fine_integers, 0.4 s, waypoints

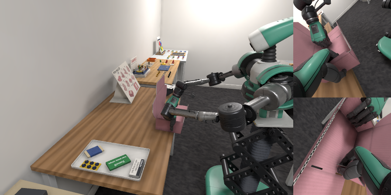R 550 -89 800, 20 -33 -92, 31 92 -26, 0, tips 15 36 124, 17 49 123, 5 47 124, -12 46 120, -27 48 109. L 517 121 807, -1 -8 -100, 6 100 -8, 8, tips 16 -39 121, 21 -62 124, 4 -63 124, -12 -71 121, -27 -86 110. Base. Camera 447 1092 1437, 21 -89 -40, -97 -24 1
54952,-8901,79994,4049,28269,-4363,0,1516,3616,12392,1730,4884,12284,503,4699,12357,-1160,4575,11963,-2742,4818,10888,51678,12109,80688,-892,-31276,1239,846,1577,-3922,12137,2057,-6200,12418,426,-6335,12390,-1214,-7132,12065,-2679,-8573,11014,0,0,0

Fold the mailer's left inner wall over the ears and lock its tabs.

54951,-8921,79740,4022,28285,-4391,0,1715,6616,10992,1931,3484,11584,505,4097,12029,-1156,4557,11953,-2666,4753,10927,51642,12264,80564,-970,-31212,2445,10,1675,-5974,11239,2067,-4772,11927,426,-5735,12190,-1214,-6932,12065,-2767,-8924,10871,-1,5,4
